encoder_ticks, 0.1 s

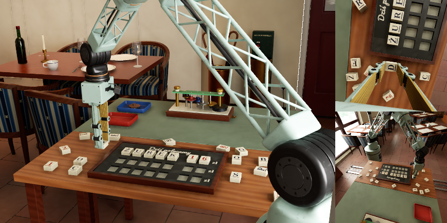R joints 33 47 86 0 47 -34, 774 -477 68, 1 -1 -100, -3 100 -1, 43. Torso joints 12. Base. Camera 79 854 690, 29 -90 -33, -95 -30 -2
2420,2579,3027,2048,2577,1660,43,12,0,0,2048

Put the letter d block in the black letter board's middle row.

2421,2535,3115,2048,2539,1663,34,12,0,0,2048
